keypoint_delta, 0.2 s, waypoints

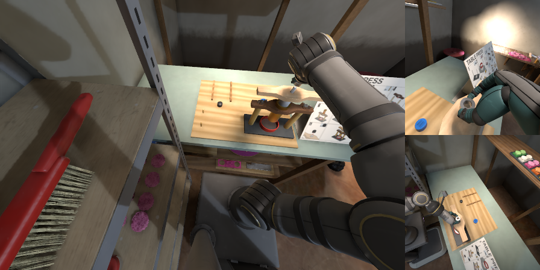R 337 307 399, 3 83 56, 100 0 -4, 13, tips 14 21 105, 12 55 106, 6 38 54. Base. Camera 1393, 0 86 51, 100 0 0

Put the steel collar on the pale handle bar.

R498504500516502497491501498t501507498i501493498m500499501 B500500500
